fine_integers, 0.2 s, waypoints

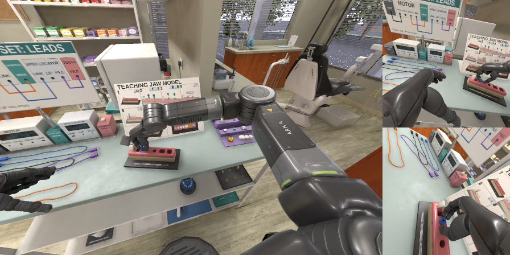R 499 36 80, 0 0 -100, 80 60 0, 20, tips 15 29 125, 24 64 125, 7 64 125, -10 41 66, -21 40 59. L 356 267 172, 18 -68 -71, -97 -26 0, 96, tips 15 12 123, 21 -106 124, 4 -106 125, -13 -107 122, -28 -104 102. Base. Head -21 39. Camera 90 -28 514, 70 -27 -66, -35 -94 1
49943,3613,7970,14107,28038,-2,1993,1494,2919,12453,2371,6422,12510,672,6401,12494,-970,4060,6622,-2149,3952,5924,35634,26686,17183,20124,-15437,8351,9600,1504,1198,12309,2111,-10567,12423,399,-10621,12530,-1256,-10688,12155,-2816,-10437,10222,0,0,0,-3591,6882

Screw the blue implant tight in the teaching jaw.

49965,3654,7945,14224,28033,25,1986,1485,2951,12446,2370,6428,12509,671,6407,12492,-971,4063,6636,-2128,4001,5869,35618,26709,17214,20135,-15446,8353,9600,1504,1197,12309,2111,-10567,12423,399,-10620,12530,-1256,-10688,12155,-2816,-10437,10222,-7,-3,0,-3588,6882
